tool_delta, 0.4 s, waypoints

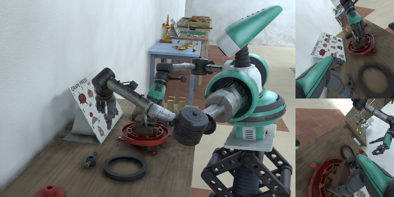R 60 545 1413, -16 99 4, -18 1 -98, 76, tips 15 5 125, 21 96 126, 4 95 125, -13 92 121, -28 93 108. L -125 485 1165, 0 100 1, 3 1 -100, 96, tips 15 9 124, 24 -102 125, 7 -102 125, -10 -40 66, -22 -39 59. Base. Camera 697, 1 32 95, 100 -4 0

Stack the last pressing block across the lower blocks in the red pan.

R498500515500499500486t501518499i500492501m500491500r500500500l500500500 L501501499500500500499t500500500i500500500m500500500r500500500l500500500 B500500499
